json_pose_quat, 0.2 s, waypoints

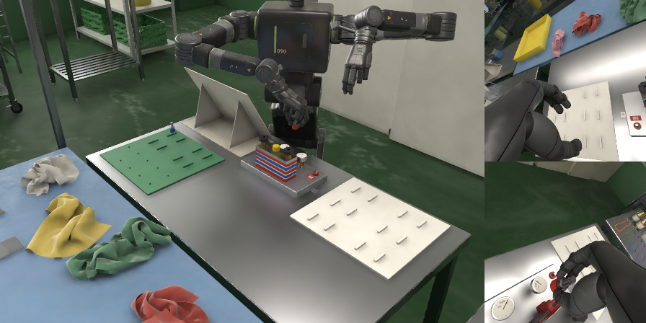R 354 61 210, 0 0 -100, 8 100 0, 13, tips 16 32 124, 23 61 126, 6 59 125, -10 43 56, -22 42 50. L 399 241 383, 0 0 -100, -98 17 0, 49, tips 15 -15 124, 24 -79 125, 6 -79 125, -10 -40 66, -22 -39 59. Base. Camera 1847 236 968, -83 -21 -52, -23 97 -2
{"right": {"position": [0.354, 0.061, 0.210], "rotation": [0.002, -0.039, -0.999, 0.000], "gripper": 0.013, "thumb": [0.016, 0.032, 0.124], "index": [0.023, 0.061, 0.126], "middle": [0.006, 0.059, 0.125], "ring": [-0.010, 0.043, 0.056], "little": [-0.022, 0.042, 0.050]}, "left": {"position": [0.399, 0.241, 0.383], "rotation": [0.001, 0.642, -0.766, 0.001], "gripper": 0.049, "thumb": [0.015, -0.015, 0.124], "index": [0.024, -0.079, 0.125], "middle": [0.006, -0.079, 0.125], "ring": [-0.010, -0.040, 0.066], "little": [-0.022, -0.039, 0.059]}, "base": [0.000, 0.000, 0.000]}

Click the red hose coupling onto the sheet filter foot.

{"right": {"position": [0.367, 0.110, 0.190], "rotation": [0.000, -0.049, -0.999, 0.000], "gripper": 0.000, "thumb": [0.019, 0.054, 0.115], "index": [0.021, 0.046, 0.120], "middle": [0.006, 0.051, 0.121], "ring": [-0.010, 0.042, 0.056], "little": [-0.021, 0.042, 0.050]}, "left": {"thumb": [0.015, -0.014, 0.124], "middle": [0.006, -0.080, 0.126], "little": [-0.021, -0.039, 0.059]}, "base": [0.000, 0.000, 0.001]}
